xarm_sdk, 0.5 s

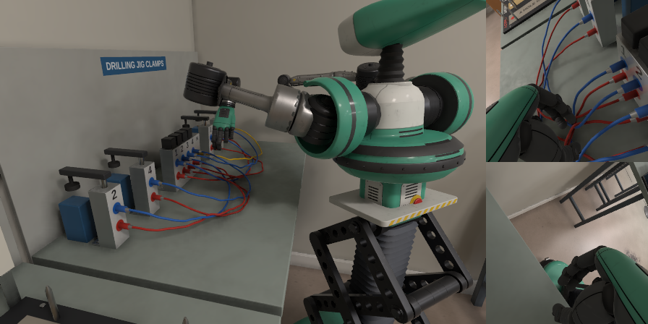R 526 -54 996, -6 30 -95, -40 -88 -26, 25, tips 15 27 124, 24 66 126, 7 67 125, -10 40 66, -21 39 60. L 457 328 1006, 22 -1 -97, 83 -52 20, 25, tips 14 -27 124, 23 -66 126, 6 -67 125, -10 -40 66, -21 -39 59. Base. Camera -484 670 1310, 85 -40 -35, -43 -90 0
right.set_servo_cartesian([525.6, -54.4, 996.0, -165.0, 10.0, -21.6])
right.set_gripper_position(218)
right.move_thumb(15.2, 27.0, 124.2)
right.move_index(23.7, 66.4, 125.7)
right.move_middle(6.6, 66.7, 125.1)
right.move_ring(-10.0, 40.1, 65.9)
right.move_little(-21.4, 38.6, 59.6)
left.set_servo_cartesian([456.5, 328.3, 1005.7, 168.7, -6.3, 59.6])
left.set_gripper_position(218)
left.move_thumb(14.4, -27.1, 124.0)
left.move_index(23.4, -66.4, 125.7)
left.move_middle(6.1, -67.1, 124.9)
left.move_ring(-9.6, -40.1, 65.7)
left.move_little(-21.2, -39.3, 59.3)
base.move(0.0, 0.0, 0.0)

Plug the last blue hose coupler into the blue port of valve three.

right.set_servo_cartesian([525.6, -54.4, 996.2, -165.0, 10.0, -21.6])
right.set_gripper_position(221)
right.move_thumb(15.1, 27.1, 124.2)
right.move_index(24.2, 67.1, 125.2)
right.move_middle(6.6, 66.6, 125.0)
right.move_ring(-10.4, 40.1, 65.7)
right.move_little(-21.2, 38.6, 59.7)
left.set_servo_cartesian([420.6, 284.2, 1080.2, 168.7, -6.3, 59.5])
left.set_gripper_position(482)
left.move_thumb(14.6, -12.1, 124.1)
left.move_index(23.4, -81.4, 125.5)
left.move_middle(6.1, -82.1, 125.0)
left.move_ring(-9.6, -40.1, 65.3)
left.move_little(-21.0, -39.4, 59.3)
base.move(-0.1, -0.1, 0.0)
